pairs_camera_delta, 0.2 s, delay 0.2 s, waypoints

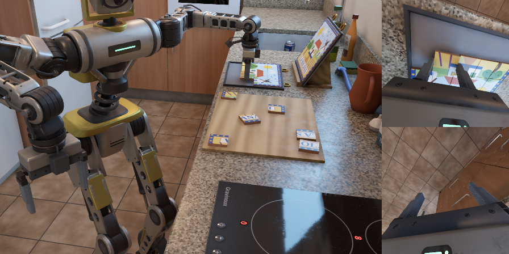R -281 143 817, -1 88 47, 72 -32 62, 110. L 236 -225 1611, 0 84 55, 17 -54 83, 55. Base. Camera 584, 1 -88 -47

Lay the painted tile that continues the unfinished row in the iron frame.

R: position x=+0 y=+0 z=+0 | L: position x=+2 y=+5 z=+6 rotation rx=-0.2 ry=+0.1 rz=-0.2 grip=-7 | base forward=+0 left=+0 turn_left=+0.0
